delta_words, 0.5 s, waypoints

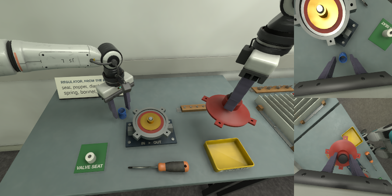R 263 292 270, 0 100 0, -65 0 -76, 47. L -111 447 355, 0 100 1, -71 0 -71, 57. Base. Head 0 46. Camera 489, 0 72 70, 100 0 0

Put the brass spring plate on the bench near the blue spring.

R up 1 close 10 L right 30 up 79 near 20 tipaway 0 close 9 B500500500 E499500
